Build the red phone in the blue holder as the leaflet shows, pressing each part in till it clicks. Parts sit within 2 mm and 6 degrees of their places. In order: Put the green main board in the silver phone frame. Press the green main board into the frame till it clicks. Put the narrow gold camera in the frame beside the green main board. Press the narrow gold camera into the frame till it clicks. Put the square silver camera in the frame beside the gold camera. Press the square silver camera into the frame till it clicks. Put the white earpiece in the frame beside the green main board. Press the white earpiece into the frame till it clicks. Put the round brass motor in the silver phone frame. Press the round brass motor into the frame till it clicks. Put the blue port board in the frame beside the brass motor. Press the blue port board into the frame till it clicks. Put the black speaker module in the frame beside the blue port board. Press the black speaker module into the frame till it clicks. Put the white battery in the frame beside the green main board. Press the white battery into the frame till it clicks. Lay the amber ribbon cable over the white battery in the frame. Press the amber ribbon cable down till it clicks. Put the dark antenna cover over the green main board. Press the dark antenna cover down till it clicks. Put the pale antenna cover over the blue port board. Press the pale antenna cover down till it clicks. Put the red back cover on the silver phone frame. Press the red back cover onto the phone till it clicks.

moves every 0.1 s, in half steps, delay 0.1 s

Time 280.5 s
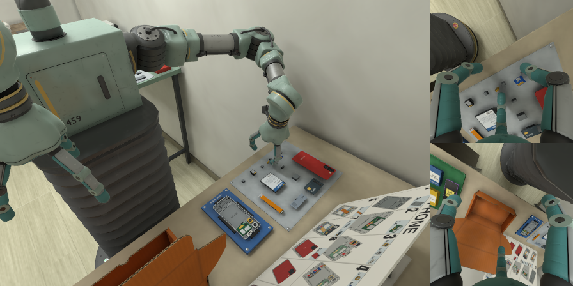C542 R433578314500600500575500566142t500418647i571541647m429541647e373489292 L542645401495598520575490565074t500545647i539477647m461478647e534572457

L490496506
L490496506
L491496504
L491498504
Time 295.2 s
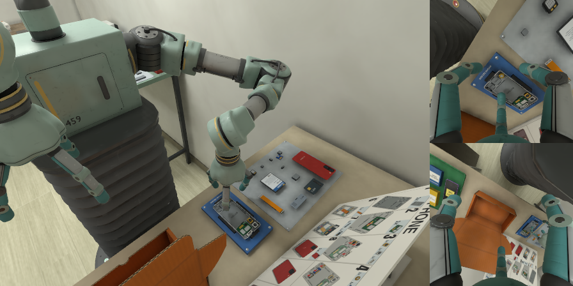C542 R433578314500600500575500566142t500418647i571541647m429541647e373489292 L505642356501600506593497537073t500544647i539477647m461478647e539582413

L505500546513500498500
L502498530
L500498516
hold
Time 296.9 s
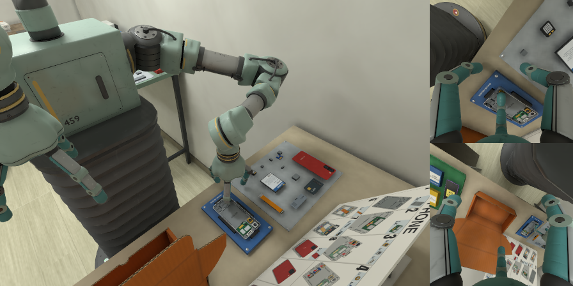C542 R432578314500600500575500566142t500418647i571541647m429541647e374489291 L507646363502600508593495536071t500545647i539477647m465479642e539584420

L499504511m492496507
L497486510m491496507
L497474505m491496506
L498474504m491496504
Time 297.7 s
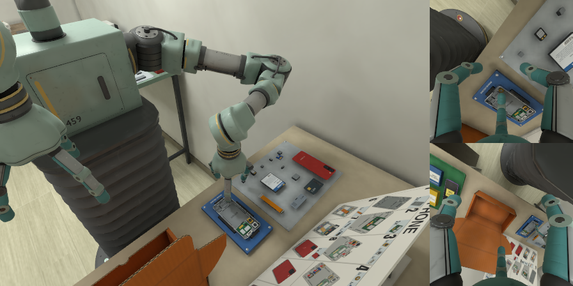C542 R433578314500600500575500566142t500418647i571541647m429541647e373489292 L507642364502599513593493536077t500545647i539477647m457476649e540581417

L497498501
L508494507t500493494i493504492m506504493
L524488518t500489490i490506488m511506487
L551484537497502501500t500488487i490506488m511506487
L576486557493502501500t500490492i491505493m509505492
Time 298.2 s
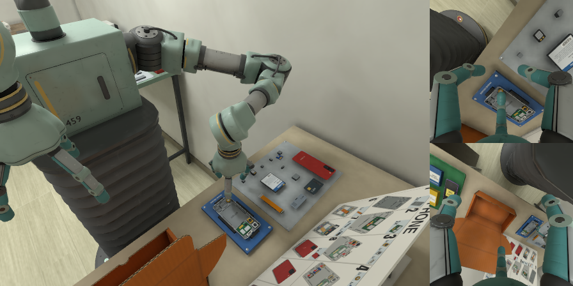C542 R433578314500600500575500566142t500418647i571541647m429541647e373489292 L508642365502599514593493536059t500538641i532481640m467481641e540580418

L596492575490502501500i491505497m509505497
L607496584490502501500t500496499i495503499m505503499
L612496584490504501500t500497499i496502499m504503499
L612498584490504501500t500498500i499500500m500501500
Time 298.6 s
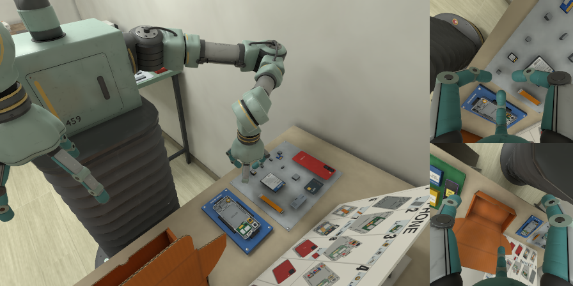C542 R433578314500600500575500566142t500418647i571541647m429541647e373489292 L522640375501600509593496535036t500528633i522487633m478487633e540575437

L611502581491504500500t500496497i488507494m512507494
L609510580491502500500t500497500i499501500m501500500
L597520573491502500500t500492497i492505496m508504496
L578530561493502501500t500499502i505498503m496497503
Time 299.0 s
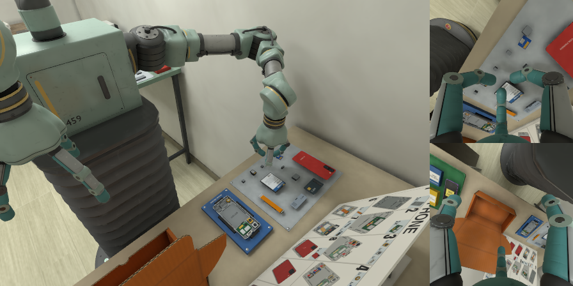C542 R433578314500600500575500566142t500418647i571541647m429541647e373489292 L541641388500600504594499533023t500524631i515491630m484491630e535571455

L552528542t500501501
L527518522
L510506508498500499500
Li501499500
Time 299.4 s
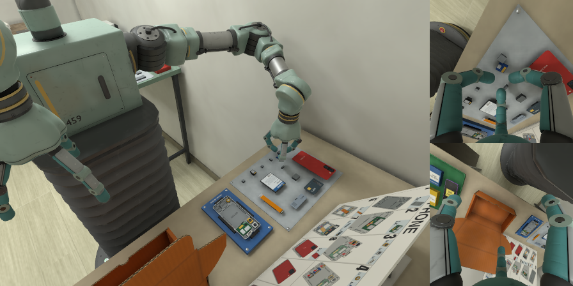C542 R433578314500600500575500566142t500418647i571541647m429541647e373489291 L553646397499600501595500533029t500522632i519489633m481489633e532570462

hold
hold
hold
hold
L498508508
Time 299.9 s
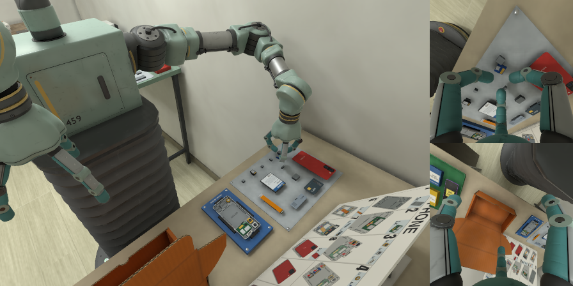C542 R433578314500600500575500566142t500418647i571541647m429541647e373489292 L553646397500600500594500533030t500523632i520489633m481488633e532570462

L500518513500498500500
L500526516
L499526511500496500500
L499524506
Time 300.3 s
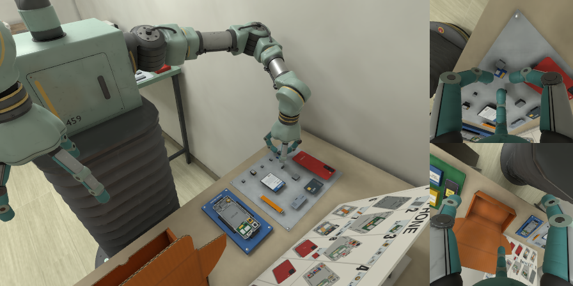C542 R433578314500600500575500566142t500418647i571541647m429541647e373489292 L553649398500600500594500533030t500523632i520489633m481488633e532570463

L497520501
L497512501
hold
hold
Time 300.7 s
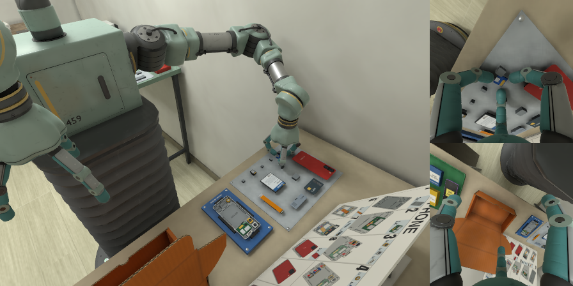C542 R433578314500600500575500566142t500418647i571541647m429541647e373489292 L553653399499600500594501535030t500523632i520489633m481488633e532572462

L497498501
Lm499500500
hold
Lt500495500i496502500m504503500
hold
Lt500496500i496502500
Lt500497500i496502500m504502500
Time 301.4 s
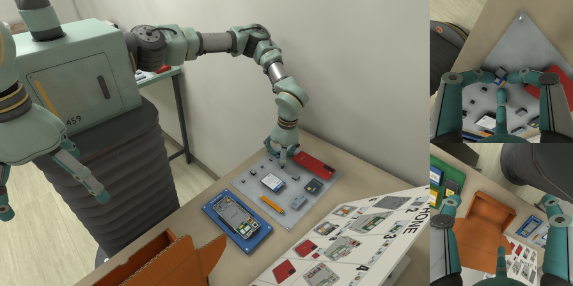C542 R433578314500600500575500566142t500418647i571541647m429541647e373489292 L553653399500600500594500535023t500519632i518490633m483490633e532572462

Lt500497500i496502500m504502500
Lt500497500i496502500m504502500
Lt500500499i498501499m502501499
Lt500498497i496503496m505503496
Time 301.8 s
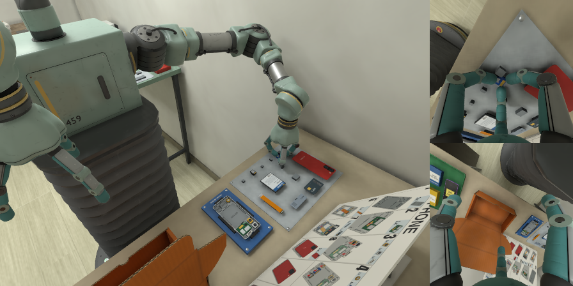C542 R433578314500600500575500566142t500418647i571541647m429541647e373489292 L553653399500600500594500535018t500517633i515491633m485491633e532572462

hold
Lt500497498i496502498
hold
Lm504503497
hold
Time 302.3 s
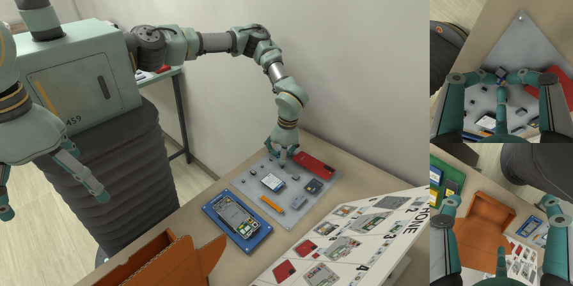C542 R433578314500600500575500566142t500418647i571541647m429541647e373489292 L553653399500600500594500535018t500518632i514492632m486492632e532572462

hold
L497486501
L497476501
L496466498
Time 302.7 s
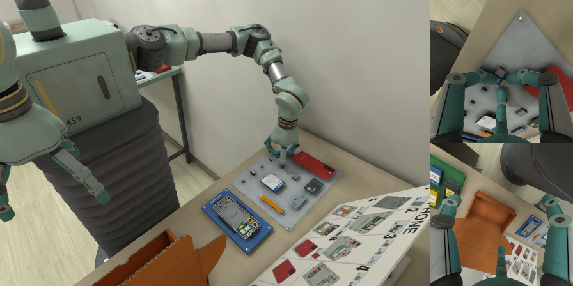C542 R433578314500600500575500566142t500418647i571541647m429541647e373489292 L553653399499600500594501535018t500518632i514492632m485492632e532572462

L494462494
L482458483501502498500i498502498
L466458470501504498500e510492482
L439466444500506500500m503502498e517500464
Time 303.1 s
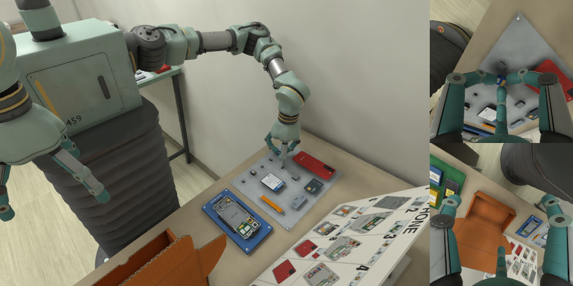C542 R433578314500600500575500566142t500418647i571541647m429541647e373489292 L553647398500600500594500534018t500518632i514492632m485492632e532570463

L417478423500508500500e524510447
L401488405500508500500e531522423
L395494400500508500500
L394496399500508500500
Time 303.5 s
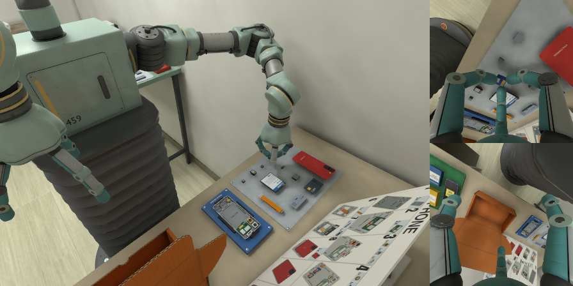C542 R433578314500600500575500566142t500418647i571541647m429541647e373489292 L539643385500600500595500530018t500518632i514492632m486492632e536572452

L393498400499508502500
L391498399499508502500
L392498398499508502500m503503497
L394500399500508500500
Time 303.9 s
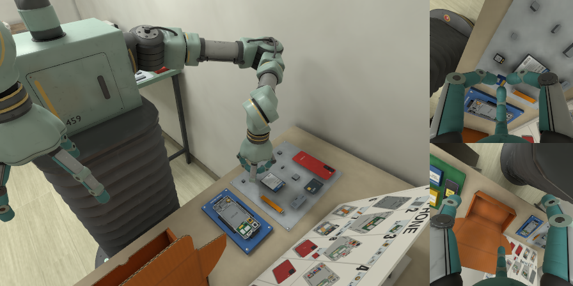C542 R433578314500600500575500566142t500418647i571541647m429541647e374489292 L522643368500600500597500526018t500518632i514492632m486492632e540578433

L398506403500510500500i497502498
L411516417
L429524434500506500500
L456520460
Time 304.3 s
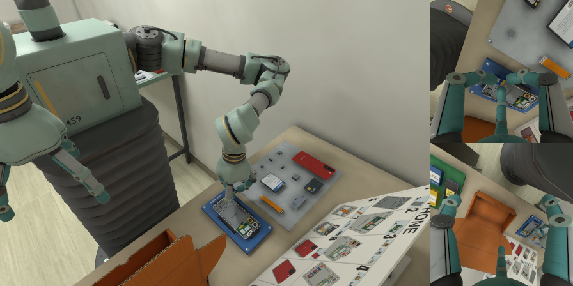C542 R433578314500600500575500566142t500418647i571541647m429541647e374489292 L506645353500600500598500521018t500518632i514492632m485492632e539584413

hold
hold
hold
hold
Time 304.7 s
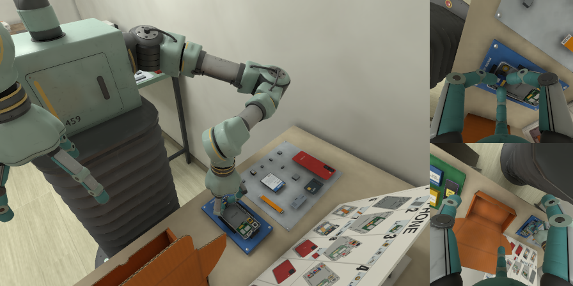C542 R433578314500600500575500566142t500418647i571541647m429541647e373489292 L502647349500600500598500520018t500518632i514492632m485492632e538585409

hold
L497502501500502500500
L495508502
L495510502
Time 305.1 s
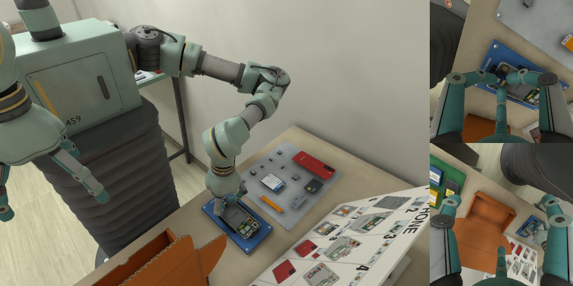C542 R433578314500600500575500566142t500418647i571541647m429541647e373489292 L502647349500600500598500520018t500518632i514492632m485492632e538586409

L496508503500502500500
hold
hold
hold
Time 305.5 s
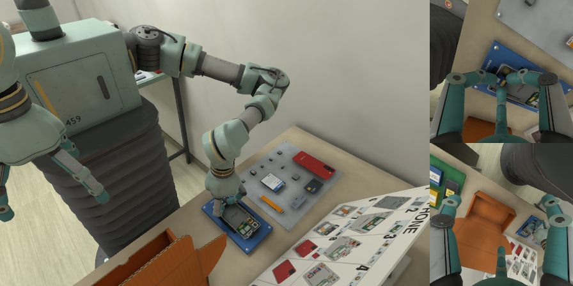C542 R433578314500600500575500566142t500418647i571541647m429541647e373489292 L502649350500600501598500519018t500518632i514492632m485492632e538587409

Li499502499m502503498
Lt500499500i499501500m501501500
Lt500501500i501500500m499500500
Lt500503500i502499500m498498500
L497498501t500504500i503498500m497498500
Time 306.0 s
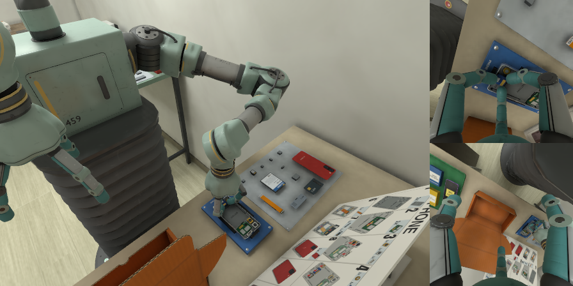C542 R433578314500600500575500566142t500418647i571541647m429541647e373489292 L502649350500600500598500519020t500519632i515492632m485492632e538587409

Lt500504500i504497500m496497500
Lt500502500
hold
hold
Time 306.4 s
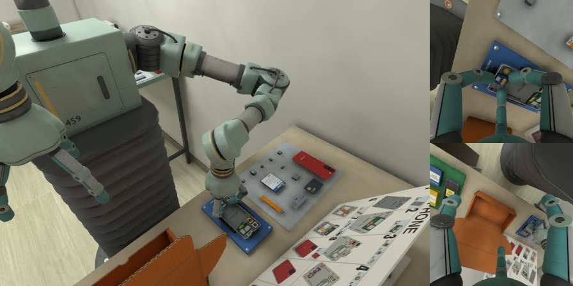C542 R433578314500600500575500566142t500418647i571541647m429541647e373489292 L501649350500600500598500519028t500522632i519489632m481489632e538587409

hold
L497486501t500508500i507496500m493496500
L497476501501500498500t500512504i514492508m486492508
L498466499504500497500t500517512i518489515m482489515
L499464502506500497500t500516513i514492512
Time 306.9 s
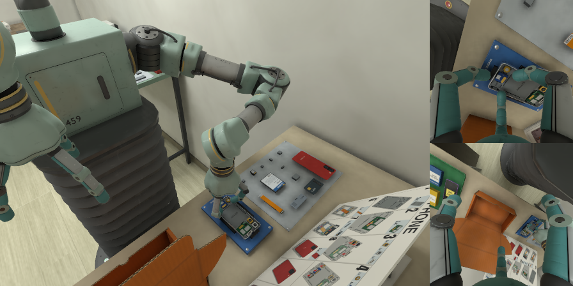C542 R433578314500600500575500566142t500418647i571541647m429541647e373489292 L501647350500600501598500519049t500532635i529484637m471484637e538586409

L501466510508500498500m493496506
L505470521509500496500t500504503
L509482534511500497500
L512490545514500496500
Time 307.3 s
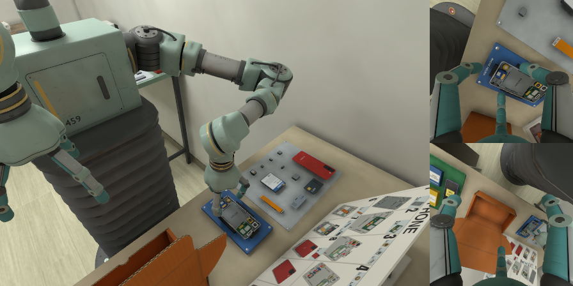C542 R433578314500600500575500566142t500418647i571541647m429541647e373489292 L502642351502600505598497519074t500545647i539477646m461477647e539582407

L512498550514500496500
L512498545512500495500
L509498530
L503498515
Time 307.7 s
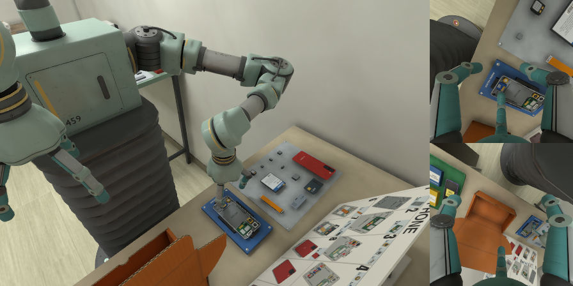C542 R433578314500600500575500566142t500418647i571541647m429541647e373489292 L505642359504599512598494518074t500545647i539477646m461478647e540579410

L499498506503500499500
hold
L497498501
hold
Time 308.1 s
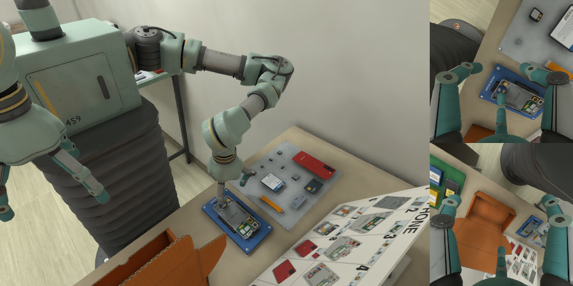C542 R433578314500600500575500566142t500418647i571541647m429541647e373489292 L505642360505599514598493518074t500545647i539477646m461478647e540579411

hold
L497506501
L499514502
L499522502
L499524502
L500526504
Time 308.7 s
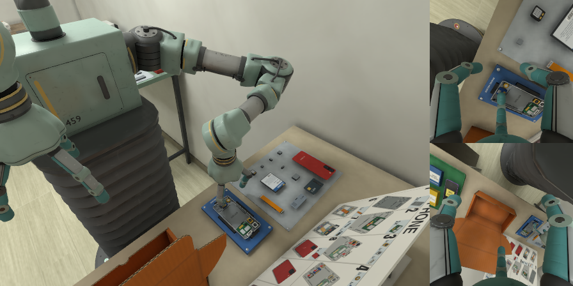C542 R433578314500600500575500566142t500418647i571541647m429541647e373489292 L505644360505599513598493518073t500545647i539477646m462478646e540580411

L500534509
L500538512m497499502
L502540513m495499503
Lm494498505
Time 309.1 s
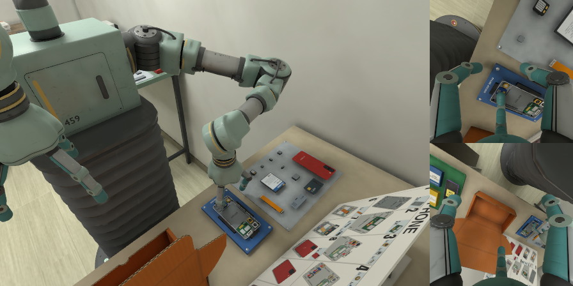C542 R432578314500600500575500566142t500418647i571541647m429541647e374489291 L505646359504599510598494518071t500545647i539477646m465479642e539582413

L503532515m492497506
L501520514m490497507
L500506513m489497508
L499488511m488497508e504480477
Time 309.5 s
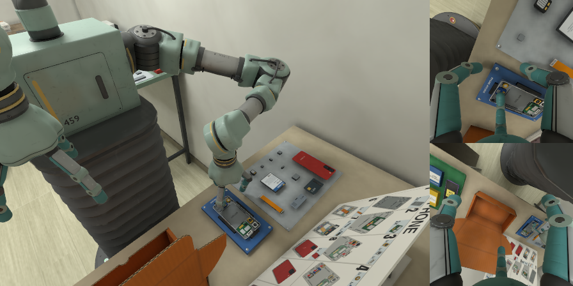C542 R432578314500600500575500566142t500418647i571541647m429541647e374489291 L505646359504600508598495518071t500545647i539477646m466479642e539582414

L498476508m487497507
L498478504m488497505
hold
Lm500500499
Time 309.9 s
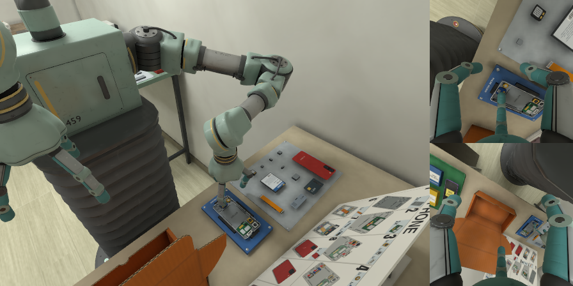C542 R433578314500600500575500566142t500418647i571541647m429541647e374489292 L505643360504599512598494518078t500545647i539477646m456476650e540579412

Lm507502497
Lm507502496
hold
L505492507t500493494i493504492m502500499
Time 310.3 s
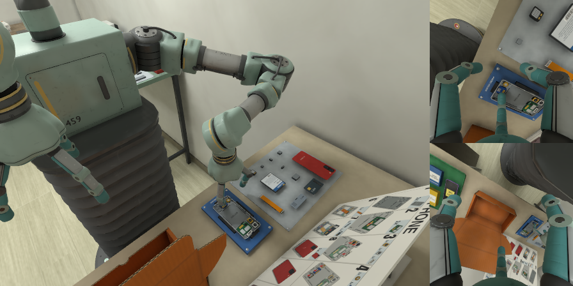C542 R433578314500600500575500566142t500418647i571541647m429541647e373489292 L505642360505599513598493518075t500545647i539477646m460478647e540578411

L517486519497500501500t500489490i490506488m508504491
L537482536494500503500t500488487i489506488m511506487
L559484555489500503500t500490492i490506493m510506488
L576494569486498504500t500494496i491505497m509505493
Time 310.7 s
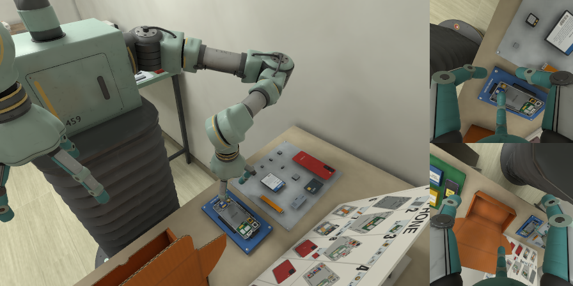C542 R433578314500600500575500566142t500418647i571541647m429541647e373489292 L509641363504599512598494518049t500532635i528484634m470483637e541576420

L583508577484498505500i495503499m509505497
L577520572484498505500t500498499i495503499m505503499
L563526560486500504500t500496500i496503500m504503500
L542524539t500494500i496502500m504502500
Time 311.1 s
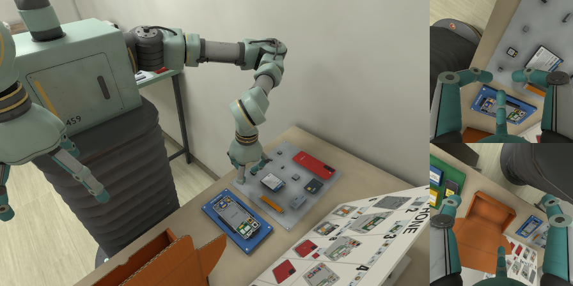C542 R433578314500600500575500566142t500418647i571541647m429541647e373489292 L522642375501600503598499520034t500527632i520489632m479488632e539574442

L521514520496500500500t500498500i500500499m501500500
Lt500492496i490505494m510505494
Lt500498500i499500500m502501500
Lt500495498i493504497m508505496
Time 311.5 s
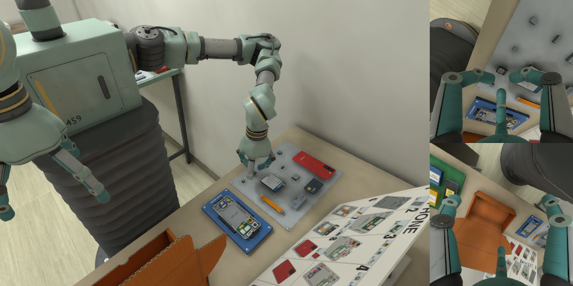C542 R433578314500600500575500566142t500418647i571541647m429541647e373489292 L526645378500600500598500520020t500520631i514492630m485491630e538574447

Lt500488493i485509489m516510489
L498500504t500501501i504498502m497499502
L500510509t500505504
L503520515
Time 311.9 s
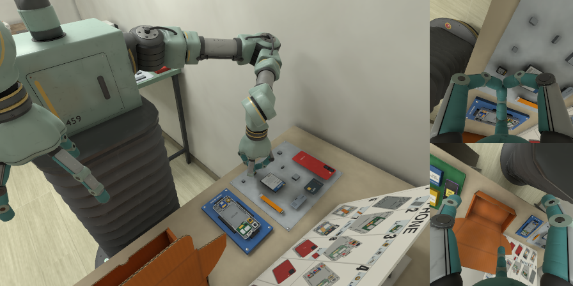C542 R433578314500600500575500566142t500418647i571541647m429541647e373489292 L526645379500600500598500520009t500515630i510495628m490495628e537574447

L501528514
L501526510i501499501
L498518504
hold
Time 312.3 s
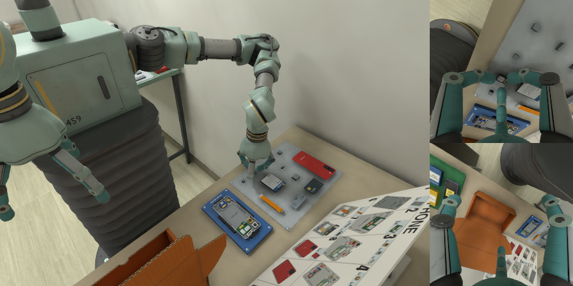C542 R433578314500600500575500566142t500418647i571541647m429541647e373489292 L527650381500600500598500520023t500520633i517490632m483491632e537576448

hold
hold
hold
Lt500494500i496502500m504502500
hold
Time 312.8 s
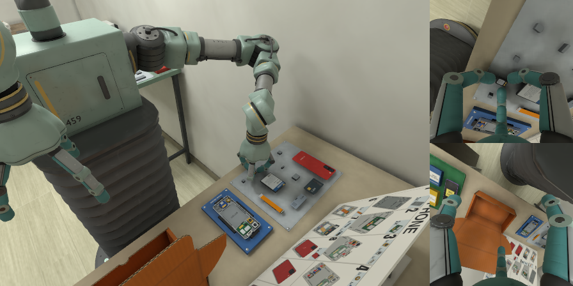C542 R433578314500600500575500566142t500418647i571541647m429541647e373489292 L527651380500600500598500520023t500520633i517490632m483491632e537576448

Lt500495500i496503500m504502500
Lt500496500i496503500m504502500
Lt500501499i498501500m500499500
Lt500498498i498501498m503502498
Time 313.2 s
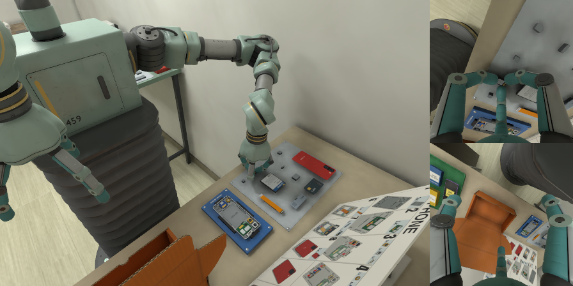C542 R433578314500600500575500566142t500418647i571541647m429541647e373489292 L527651380500600500598500520015t500515634i513493633m486492633e537576448

Lt500497497i496502496m505503496
hold
Li497501498m504503497
hold
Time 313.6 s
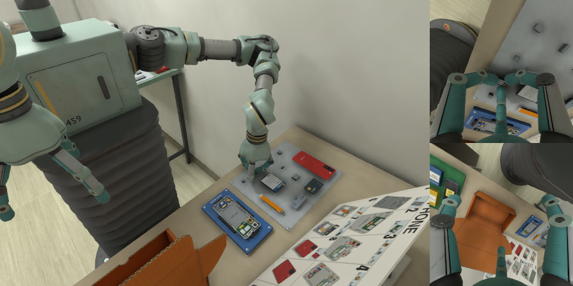C542 R433578314500600500575500566142t500418647i571541647m429541647e373489292 L527651380500600500598500520014t500515633i512493632m486492633e537576448

hold
L495484497t500498499i498501500m503503498
L490470492
L475456475
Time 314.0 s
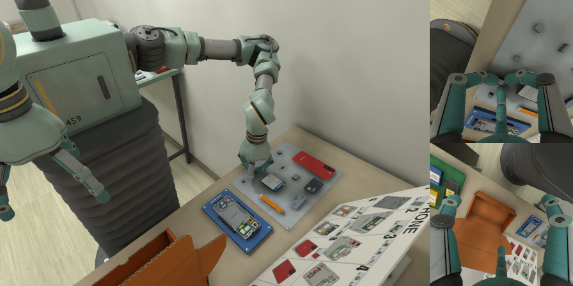C542 R433578314500600500575500566142t500418647i571541647m429541647e373489292 L527649380500600500598500520014t500515633i512493632m486492633e537576448

L459454455i499501499
L439464432
L426478414e520514388
L416490404
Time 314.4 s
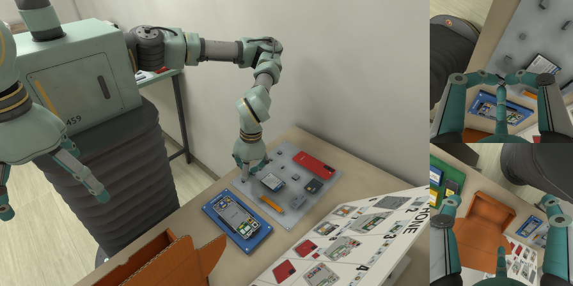C542 R433578314500600500575500566142t500418647i571541647m429541647e373489292 L519643371500600500598500520014t500515633i512493632m486492633e539577437

L413496400
L412502402
L417508407
L429518422499498502500
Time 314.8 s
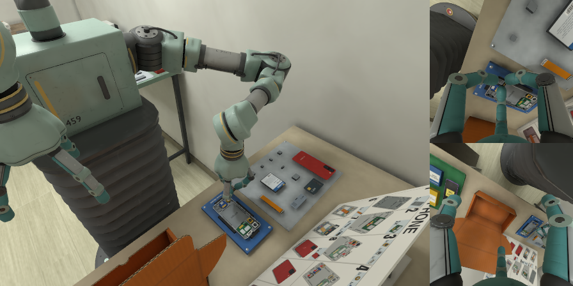C542 R433578314500600500575500566142t500418647i571541647m429541647e374489292 L505644355500600500598500520014t500515633i512493632m486492633e540581415

L444524440
L466520466
L484510484500500500500
hold
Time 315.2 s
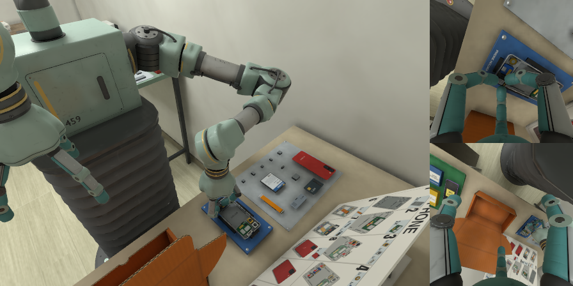C542 R433578314500600500575500566142t500418647i571541647m429541647e373489292 L498647347500600500598500520014t500515633i512493632m486492633e537585404

hold
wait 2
L499502502
L499506502500498500500m503503497
hold
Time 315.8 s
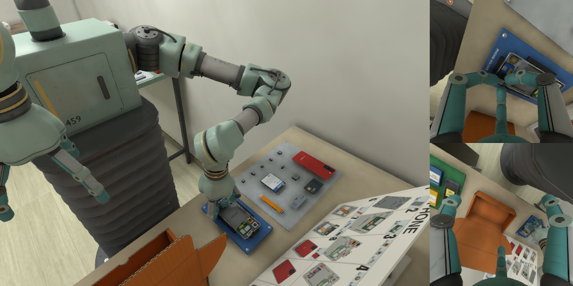C542 R433578314500600500575500566142t500418647i571541647m429541647e373489292 L498648347500600500598500520014t500515633i512493632m486492633e537586404

hold
hold
hold
Lt500499499m502502499
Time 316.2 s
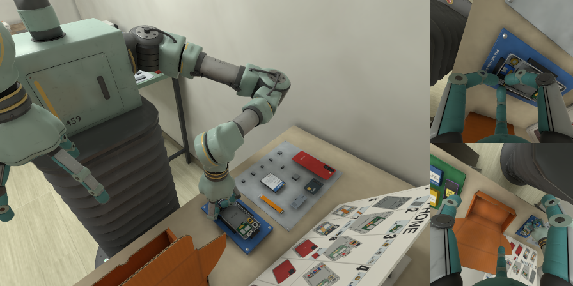C542 R433578314500600500575500566142t500418647i571541647m429541647e373489292 L498648347500600500598500521014t500515633i512493632m486492632e537586404

Lt500501500i499500500m501500500
Lt500502500i501499500m499499500
Lt500503500i503498500m497498500
Lt500504500i505498500
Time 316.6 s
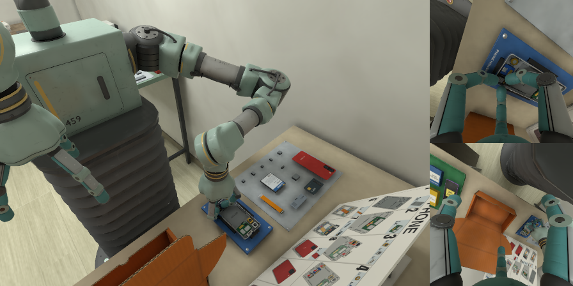C542 R433578314500600500575500566142t500418647i571541647m429541647e373489292 L498648347500600500598500521017t500517633i513492632m485492632e537586404

Li504498500
hold
L497498501
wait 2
L497488501t500508500i507496500m493496500
